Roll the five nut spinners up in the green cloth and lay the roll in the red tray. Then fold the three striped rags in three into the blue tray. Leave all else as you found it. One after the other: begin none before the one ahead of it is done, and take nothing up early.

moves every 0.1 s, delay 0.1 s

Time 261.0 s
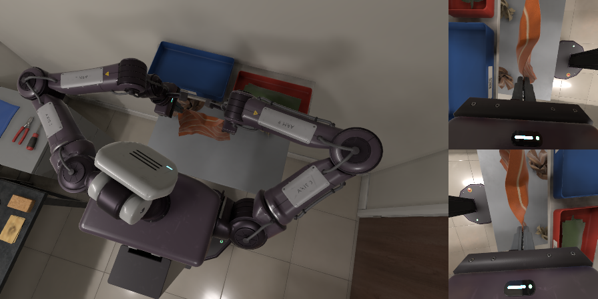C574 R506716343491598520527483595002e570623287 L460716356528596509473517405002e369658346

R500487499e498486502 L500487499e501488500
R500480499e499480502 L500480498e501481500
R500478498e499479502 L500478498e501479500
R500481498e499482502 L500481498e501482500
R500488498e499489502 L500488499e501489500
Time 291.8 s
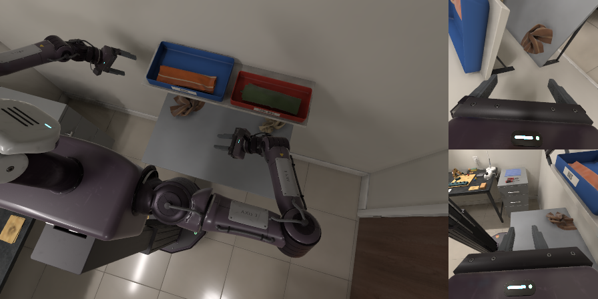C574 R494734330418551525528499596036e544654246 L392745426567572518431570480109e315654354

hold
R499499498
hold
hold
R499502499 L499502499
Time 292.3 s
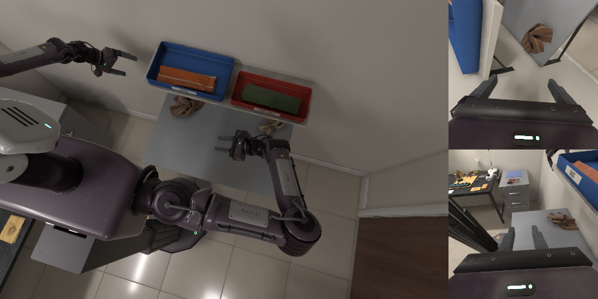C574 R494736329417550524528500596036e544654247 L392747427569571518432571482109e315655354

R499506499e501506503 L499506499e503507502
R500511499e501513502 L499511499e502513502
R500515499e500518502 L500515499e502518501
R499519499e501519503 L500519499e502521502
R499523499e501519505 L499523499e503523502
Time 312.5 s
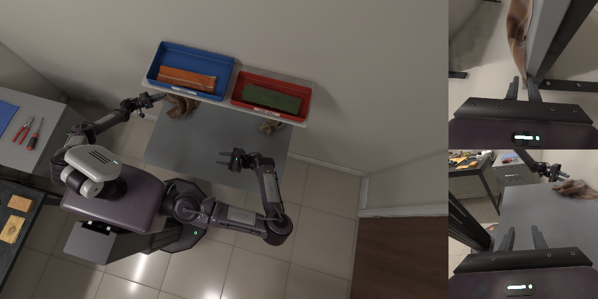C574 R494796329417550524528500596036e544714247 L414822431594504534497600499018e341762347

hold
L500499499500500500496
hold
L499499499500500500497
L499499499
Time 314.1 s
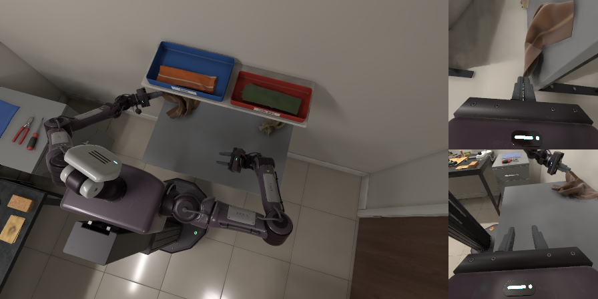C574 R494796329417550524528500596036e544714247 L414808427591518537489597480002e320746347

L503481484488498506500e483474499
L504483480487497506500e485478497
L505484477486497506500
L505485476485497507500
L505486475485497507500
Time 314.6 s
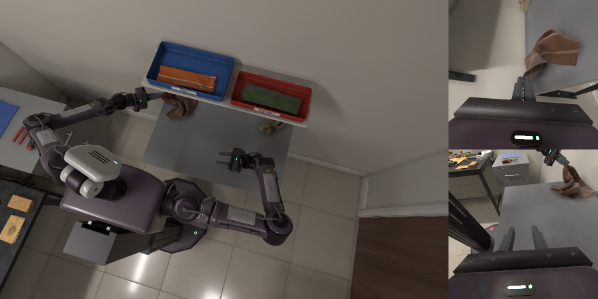C574 R494796329417550524528500596036e544714247 L416799418586536535481588457002e310733345

L505486474485497507500
L506485474485497507500
L506485474485497507500
L506486474485497507500
L506487473486497506500
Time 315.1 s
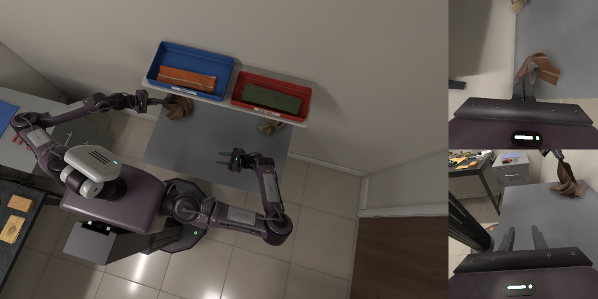C574 R494796329417550524528500596036e544714247 L419791404578556527474569433002e306726343

L506488472486497506500
L505488471487498506500
L505489470488498505500
L506490470489498505500
L506491470489498505500
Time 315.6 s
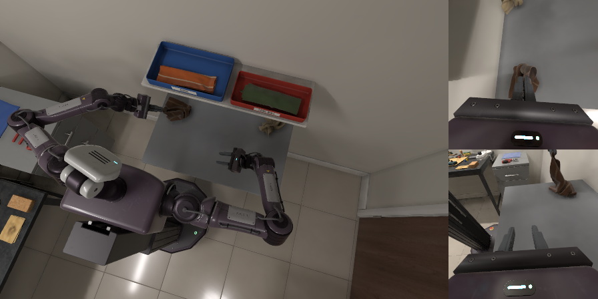C574 R494796329417550524528500596036e544714247 L422785389570570516472547416002e307723345

L506491470489498505500e508494510
L506491470489498505500
L505492471490498505500
L505492473491498504500
L503493479493498503500
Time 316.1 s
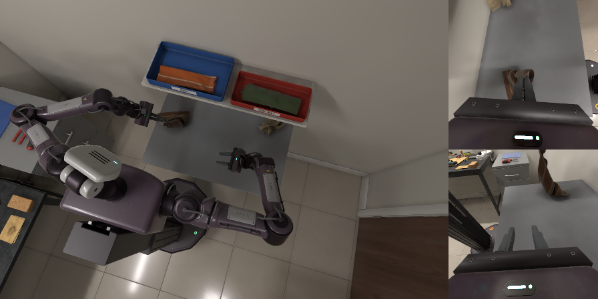C574 R494796329417550524528500596036e544714247 L426780373562578504472526408002e311720349

L501495485495499502500
L500497492497500501500
L500499497
hold
hold
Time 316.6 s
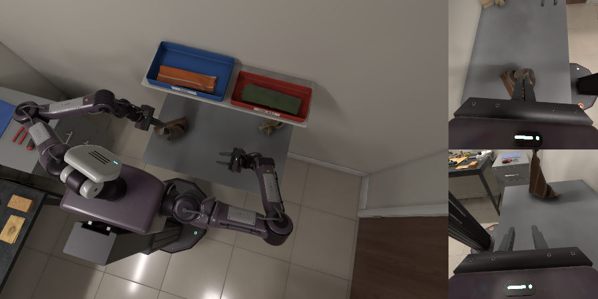C574 R494796329417550524528500596036e544714247 L427778366559581498473518405002e313720352

hold
R499498499 L499498499
R499495499e500496502 L499495499e501495501
R499490499e501490502 L499490499e501489501
R499485499e501484503 L499485499e501485501
R499481499e501480503 L498481499e501482501
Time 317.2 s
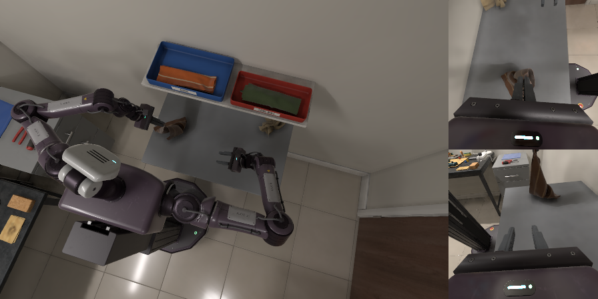C574 R494793329417550524528500596036e544712247 L427775366559581498473518405002e313718352

R499476499e500479501 L498477499e501479501
R499472499e500480498 L499473499e501477502
R499475499e500480500 L499475499e502479502
R499479499e501479503 L499479500e502480501
R499480500e501479503 L499480500e501480501
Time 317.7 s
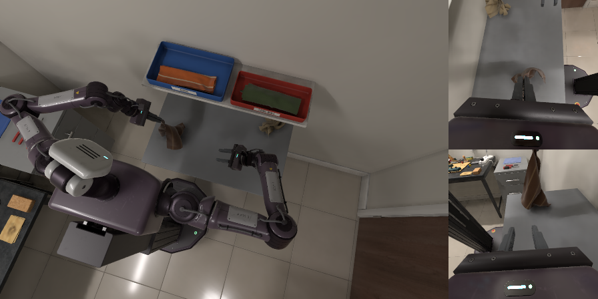C574 R494780329417550524528500596036e544701246 L427762366559581498473518405002e313706352

R499480500e501480503 L499481500e501481501
R499480499e501480502 L499480499e501481501
R499480499e501480502 L499480499e501481501
R499480499e501480503 L499481499e501482501
R499479499e501480502 L499480499e501481501
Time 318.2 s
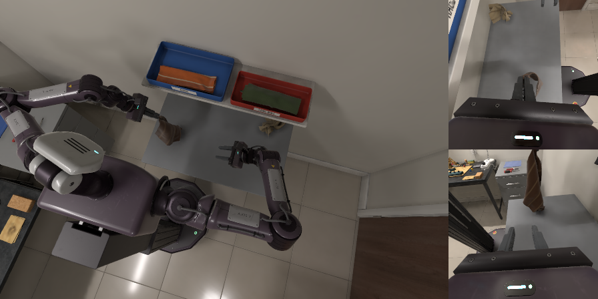C574 R494769329417550524528500596036e544691246 L427751366559581498473518405002e313695352

R499480499e501480502 L499480499e501481501
R499481499e501480503 L499481499e501481501
R499480499e501480503 L499481499e501481501
R499479499e501480502 L498479499e501481501
R499480499e501480502 L498479499e501481501
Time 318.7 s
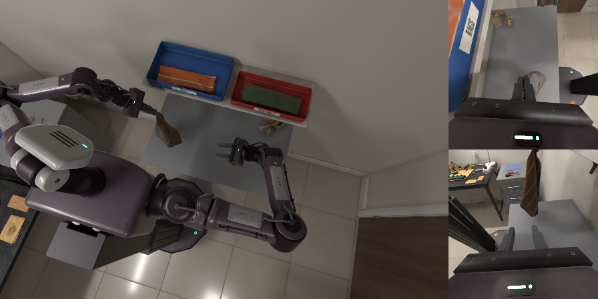C574 R494758329417550524528500596036e544680246 L427741366559581498473518405002e313684352

R499481499e501481503 L499480499e501481501
R499481499e501481503 L499482499e502482501
R499481499e501481503 L499482499e501482501
R499481499e501480503 L499481500e501481501
R499480499e501480503 L499480500e501481501
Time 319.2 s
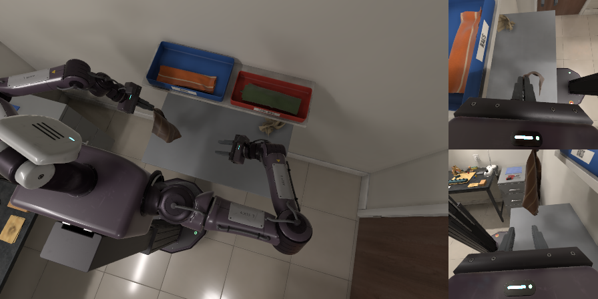C574 R494748329417550524528500596036e544669246 L427730366559581498473518405002e313674352

R499481499e501480504 L499482499e501482501
R499485499e502479507 L498486498e501483501
R499491499e502485506 L498491499e501489501
hold
hold
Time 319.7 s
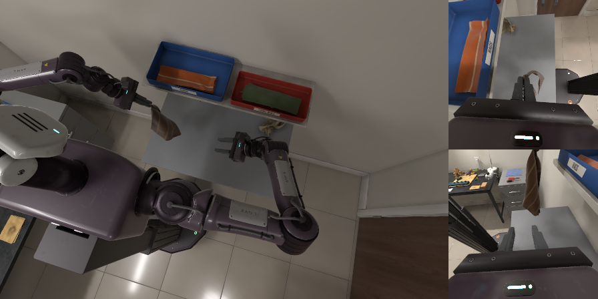C574 R494741329417550524528500596036e544659247 L427723366559581498473518405002e313665352

hold
hold
hold
hold
R498504501501500503500 L503498496500499504500
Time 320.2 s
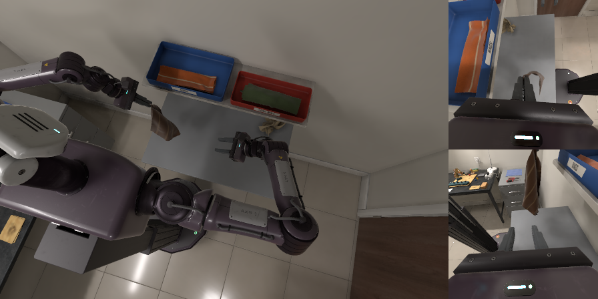C574 R495741329417550524528500596036e544659247 L427723366559581498473518405002e313665352

R497510502502500507500 L507496494501498509500
R498516503503501509500 L512495493502498514500
R498519504503501511500 L515494491502498516500
R497520504504501512500 L515493490503498517500
R496521503504501512500e500521529 L513493490503498517500e560467524
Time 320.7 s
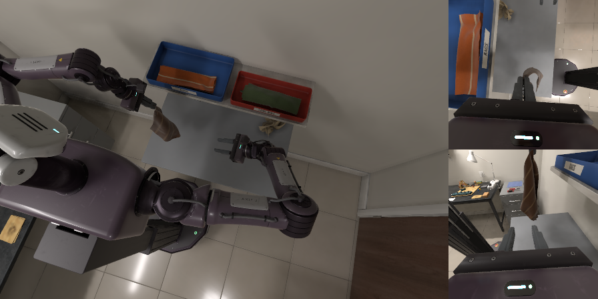C574 R493749331410536526528500596036e546659257 L433721363541591502473514405002e328662363

R495520503504501513500e497531524 L512492489502498517500e560458517
R495520503504501513500 L511491489502498517500e559461510
R495520503504501512500 L512492489503498517500e560464503
R495519503504501511500 L512492491503498516500e558464495
R496515503503501509500 L509493492502498513500e547468490
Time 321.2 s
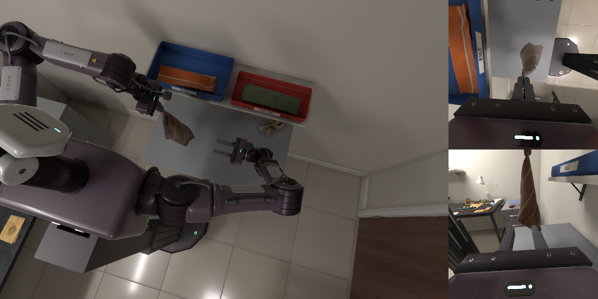C574 R492760333405511528529500596036e544676269 L440717358509599508472510405002e361643371

R497510501502501506500 L506494494501498509500e535476489
R497504500501501503500 L501497497501499505500e520487493
L498499498
R498499500500500500500
R498499500
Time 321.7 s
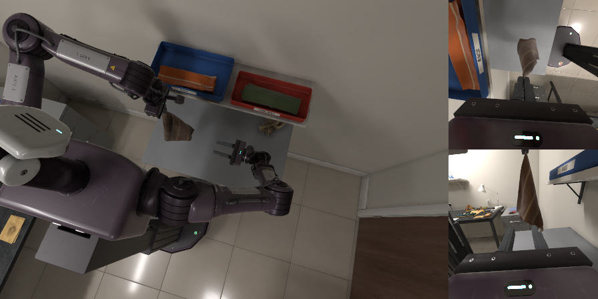C574 R491764334405503530530500596036e539688270 L443716356497599510473509404002e376632367

hold
L500499499
hold
hold
hold
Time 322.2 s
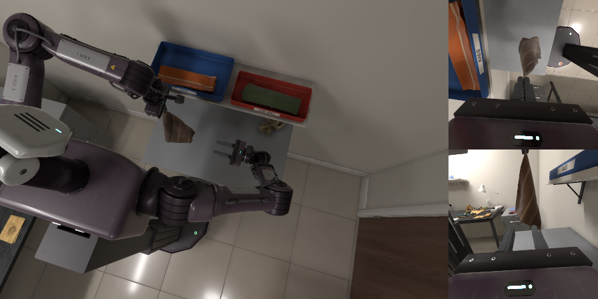C574 R491764334404503529529500596036e539688270 L443716356497599510473509404002e376632367

hold
hold
hold
hold
R499499499
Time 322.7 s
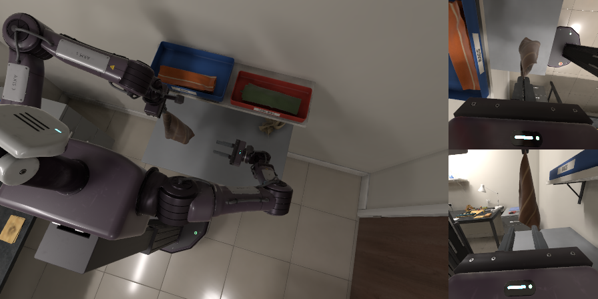C574 R491764334404503529529500596036e539688270 L443716356497599510473509404002e376632367

hold
hold
hold
hold
hold
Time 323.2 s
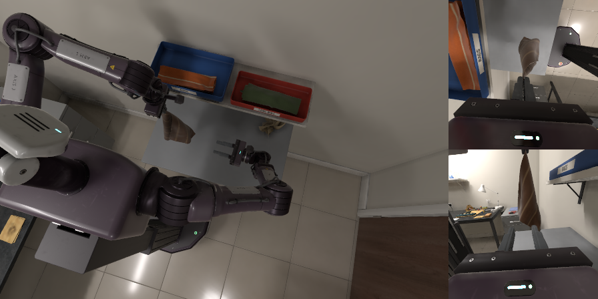C574 R491764334404503529529500596036e539688270 L443716356497599510473509404002e376632367

hold
hold
hold
hold
hold
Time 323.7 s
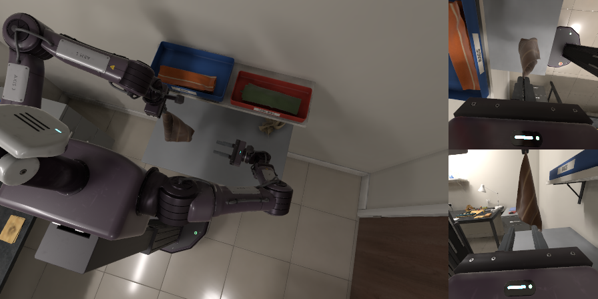C574 R491764334404503529530500596036e539688270 L443716356497599510473509404002e376632367

hold
hold
hold
hold
hold
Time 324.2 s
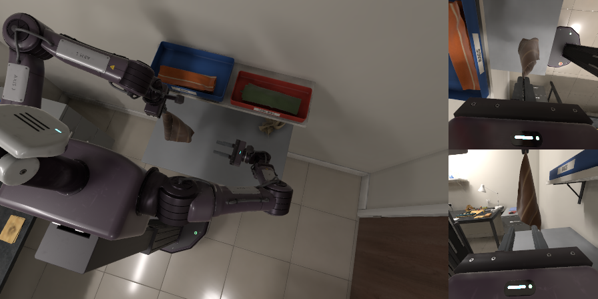C574 R491764334404503529529500596036e539688270 L443716356497599510473509404002e376632367

hold
hold
hold
hold
hold
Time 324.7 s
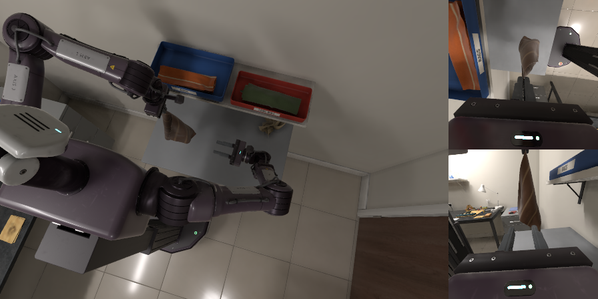C574 R491764334404503529529500596036e539688270 L443716356497599510473509404002e376632367

hold
hold
hold
hold
hold
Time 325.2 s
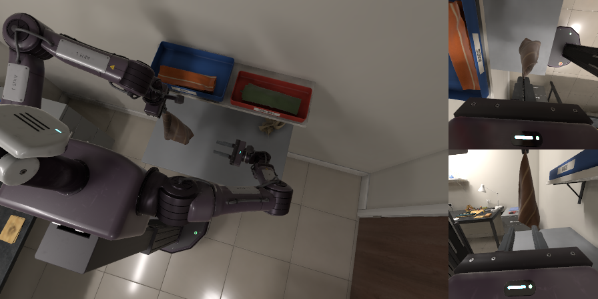C574 R491764334404503529529500596036e539688270 L443716356497599510473509404002e376632367

hold
hold
hold
hold
hold
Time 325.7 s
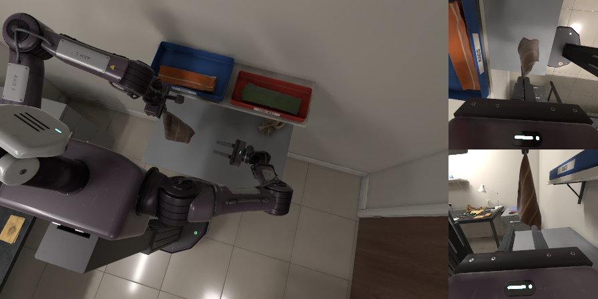C574 R491764334404503529529500596036e539688270 L443716356497599510473509404002e376632367

hold
hold
hold
hold
hold
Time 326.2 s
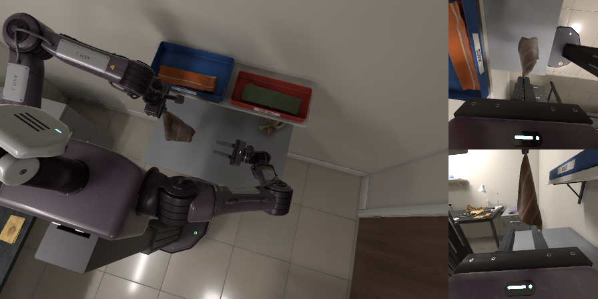C574 R491764334404503529529500596036e539688270 L443716356497599510473509404002e376632367

hold
hold
hold
hold
hold
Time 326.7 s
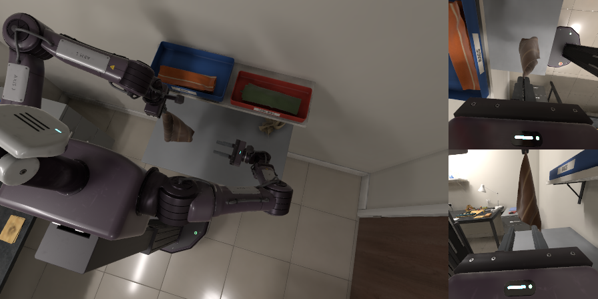C574 R491764334404503529529500596036e539688270 L443716356497599510473509404002e376632367

hold
hold
hold
hold
hold
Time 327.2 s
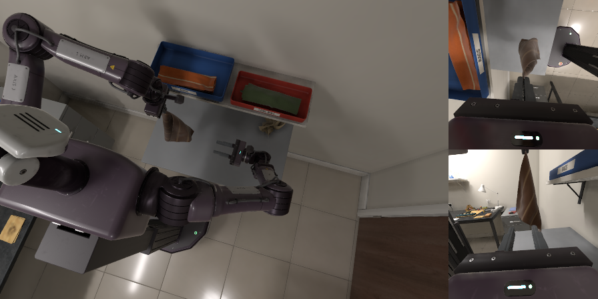C574 R491764334404503529529500596036e539688270 L443716356497599510473509404002e376632367

hold
hold
hold
hold
hold
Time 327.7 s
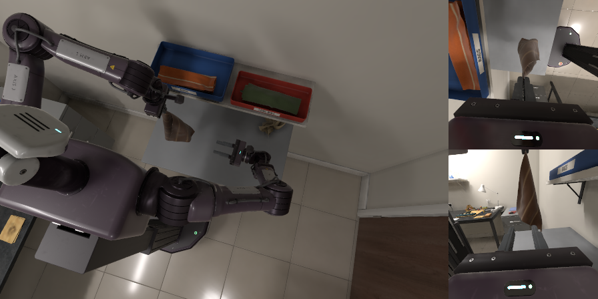C574 R491764334404503529529500596036e539688270 L443716356497599510473509404002e376632367

hold
hold
hold
hold
hold
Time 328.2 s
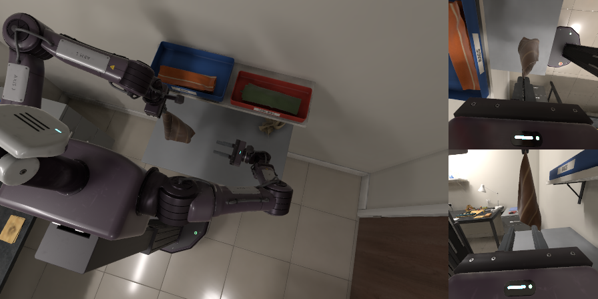C574 R491764334404503529529500596036e539688270 L443716356497599510473509404002e376632367

hold
hold
hold
hold
hold
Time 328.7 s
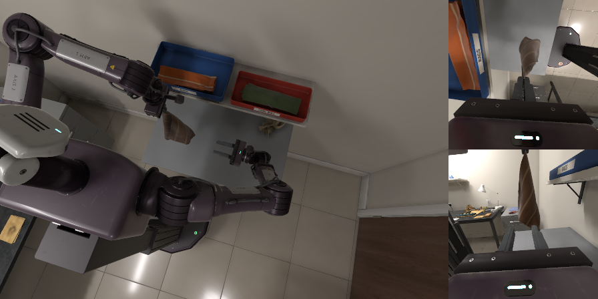C574 R491764334404503529529500596036e539688270 L443716356497599510473509404002e376632367

hold
hold
hold
hold
hold
R497499499500503500500 L500499500500497500500
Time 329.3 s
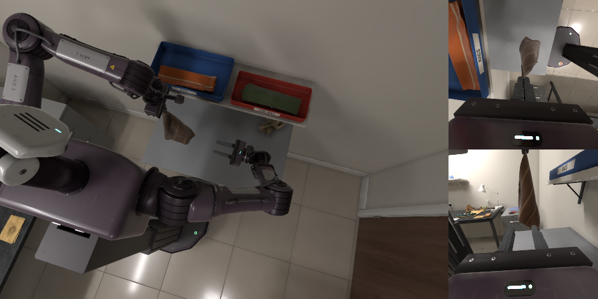C574 R491764334404503529529500596036e539688270 L443716356497599510473509404002e376632367

R494499499500506500500 L501499500500493500500e505495497
R492499499500510500500 L502499500500490500500e506489495
R490499499501512500500 L503499501500489500500e507487494
R490499499501514500500 L503499501500488500500e507486493
R490499500501514501500 L502499501500488499500e507488493
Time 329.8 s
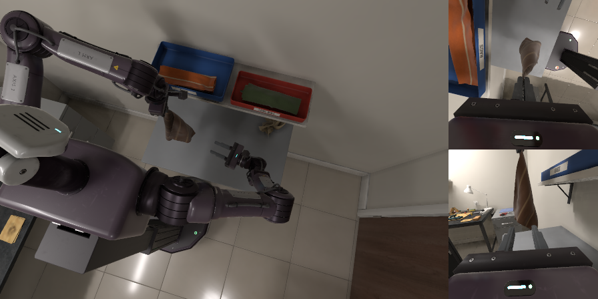C574 R488764334410502544544499590036e540687264 L445715357495599510489509401002e378628365

R490499500500514501500 L502499502500488499500e507489493
R490499499500514500500 L502499502500488500500e508490493
R491499499500515500500 L503499502500488500500e509490492
R491499499501515501500 L503499501500488500500e509490492
R490499498501514501500 L503499501500488500500e509490492
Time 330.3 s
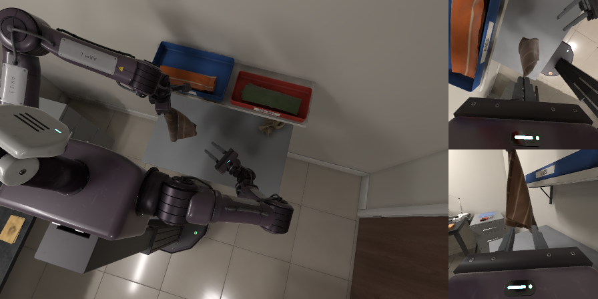C574 R483764334426501567567500574036e539689257 L447715358493599508512509401002e382621361

R490499499501514500500 L503499501500488499500e508491492
R490499499500514500500 L503499502500489499500e508492492
R490499499500514501500 L502499502500488500500
R491500500501514500500 L502499502500488500500
R491500502501514500500 L503499501500488500500
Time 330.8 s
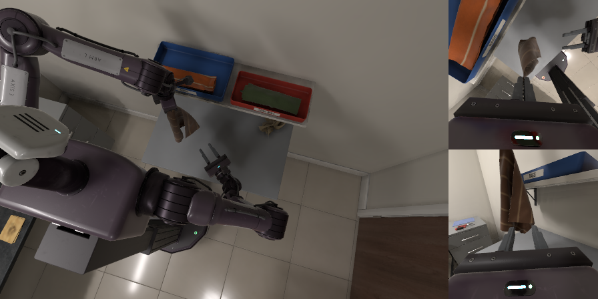C574 R479764334446500584584500554036e536693252 L450715359492599507534509406002e385617357

R490499503500515500500 L503499501500488500500
R490499502500515500500 L503499501500488500500
R490499502500514500500 L503499501500488500500
R490500503500514500500 L503499501500489500500
R490500505500514500500 L503499502500489499500e506501498
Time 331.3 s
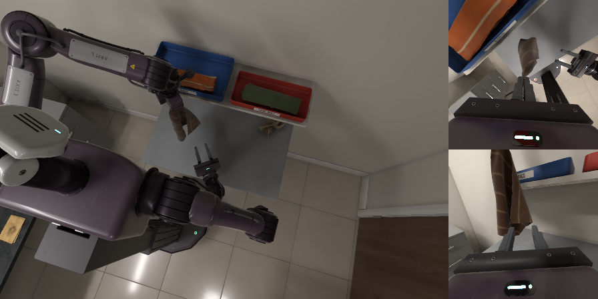C574 R474764336471500596596500529036e530701249 L452715360490599504554509416002e388620358

R490499506500514500500 L503499502501488499500e506497496
R489499505500515500500 L502499501500488500500e507496494
R489500504500515500500e473522492 L502499501500488500500
R490499505501514500500e470521489 L503499501500488500500
R490500505500514500500e467520488 L503499501500488500500
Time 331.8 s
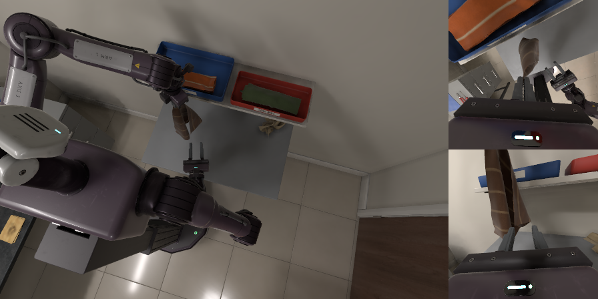C574 R469764339498500600600500502036e518712247 L454715362490599502572509431002e391619356

R490500505500514500500e465519489 L503499502500488500500
R490499504500514500500e462518490 L503499502500488500500
R490500504500514500500e459516491 L503499501500489499500
R490500504500513500500e457514492 L503499501501489499500
R491499503500511500500e463510495 L502499501501490500500
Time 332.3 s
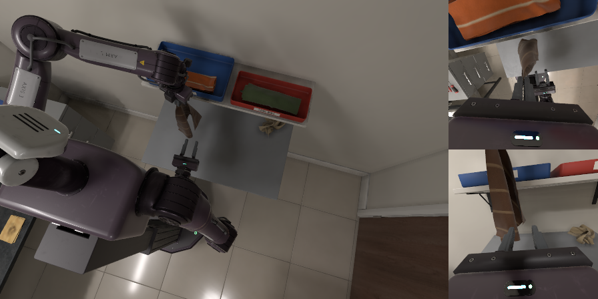C574 R464765342525499597597500475036e498722241 L457714363490599500585509449002e393621356

R493499501500509500500e473507498 L502499500500493500500
R496500500e485504500 L501499500500496500500
hold
hold
hold
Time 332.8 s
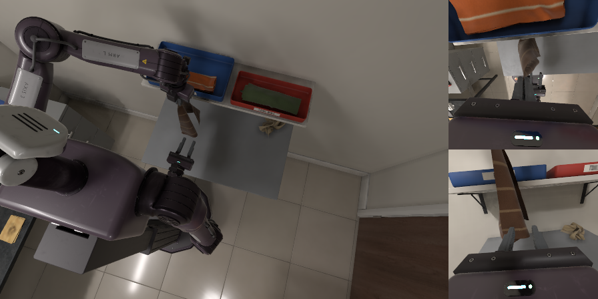C574 R462765343535499594594500465036e486725239 L458714364490599499590509457002e394622356

hold
hold
hold
hold
hold
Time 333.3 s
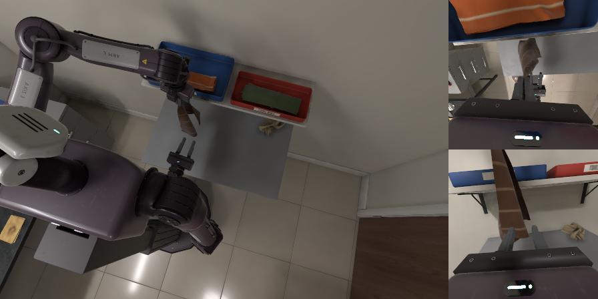C574 R462765343535500594594500465036e486725239 L458714364490599499590509457002e394622356

hold
hold
hold
hold
hold
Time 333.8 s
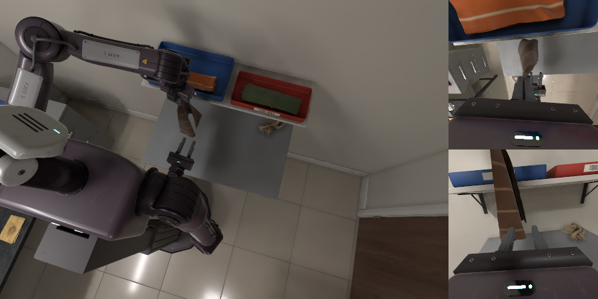C574 R462765343535499594594500465036e486725239 L458714364490599499590509457002e394622356

hold
hold
hold
hold
hold
